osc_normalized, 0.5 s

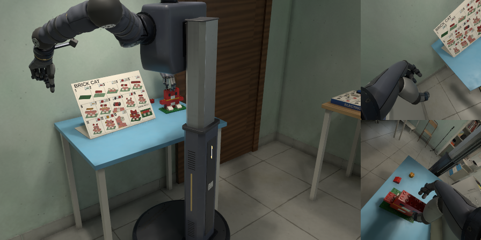R 354 -400 139, 0 0 -100, -92 40 0, 50, tips 15 13 125, 23 81 126, 6 76 124, -10 40 65, -22 40 57. L 291 449 374, 0 0 -100, -94 34 0, 31, tips 15 -15 124, 15 -78 125, 6 -43 74, -10 -40 66, -21 -40 59. Base. Camera -778 1125 722, 52 -76 -39, -82 -57 -1

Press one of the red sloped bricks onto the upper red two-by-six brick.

[0.000, 0.000, 0.000, 0.000, 0.000, 0.000, -0.51, 0.003, -0.120, -0.016, -0.034, 0.111, -0.015, 0.004, -0.138, -0.261, 0.000, 0.000, 0.006, 0.003, -0.004, 0.012, 0.000, 0.000, 0.000, 0.000, 0.000, 0.000, 0.36, 0.000, 0.000, 0.000, 0.000, 0.000, 0.000, 0.000, 0.000, 0.000, 0.000, 0.000, 0.000, 0.000, 0.000, 0.000, 0.000, 0.000, 0.000]
